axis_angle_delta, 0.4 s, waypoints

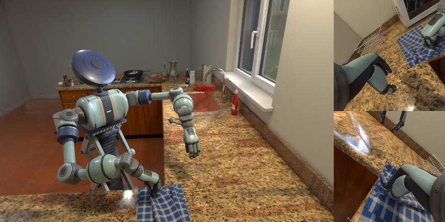R 644 -123 21, 1 1 -100, 68 73 1, 0, tips 15 40 125, 22 51 126, 3 48 125, -13 47 122. L 681 120 126, 3 -2 -100, -86 50 -3, 39, tips 15 -20 124, 21 -74 125, 4 -74 125, -12 -75 122. Camera 1242 -621 771, -64 66 -39, 73 68 -3

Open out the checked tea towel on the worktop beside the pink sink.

right position: -0.3 -0.4 0.0; gripper: 1.5; thumb: 0.1 -1.2 -0.1; index: -0.1 1.5 0.0; middle: 0.1 1.7 0.1; ring: 0.0 2.0 0.0
left position: 0.0 0.0 0.0; gripper: 4.0; thumb: 0.0 0.0 0.0; index: 0.0 0.0 0.0; middle: 0.0 0.0 0.0; ring: 0.0 0.0 0.0
